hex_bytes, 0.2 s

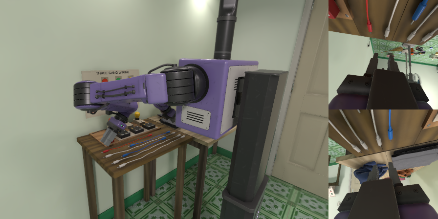R 88 409 1099, 49 76 43, -66 0 75, 30. L -277 409 780, -49 76 -43, 66 0 -75, 30. Base. Camera 498, 1 29 96, 100 -3 0

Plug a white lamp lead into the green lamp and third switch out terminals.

9037FE84C7F677F80FAE49007FE84E80778A7FBAE4800800800
